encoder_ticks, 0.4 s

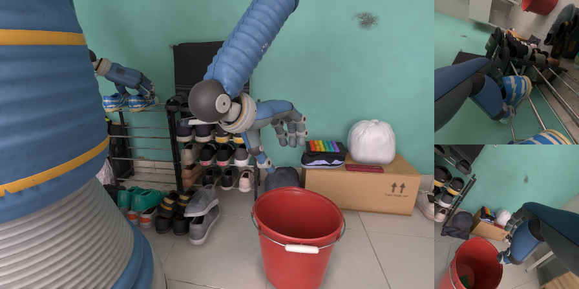R joints 93 47 -16 138 -19 111 -10, 298 -598 486, 30 -34 -89, 82 -39 42, 81, tips 26 21 199, 37 128 200, 7 128 200, -22 129 194. L joints 111 11 15 88 -72 28 -35, 813 126 543, 65 0 -76, -2 100 -2, 69, tips 27 -25 198, 37 -121 200, 7 -119 200, -22 -115 194. Torso joints 5. Camera -374 -609 771, 90 25 -36, 25 -97 -6
3110,2580,1864,3624,1836,3308,1934,81,26,21,199,37,128,200,7,128,200,-22,129,194,3307,2172,2215,3052,1224,2362,1652,69,27,-25,198,37,-121,200,7,-119,200,-22,-115,194,5

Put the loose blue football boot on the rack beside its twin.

3109,2580,1864,3624,1836,3308,1934,81,26,21,199,37,129,200,7,129,200,-22,129,194,3307,2172,2215,3052,1225,2362,1652,101,27,-11,198,37,-138,200,7,-138,200,-22,-138,194,5
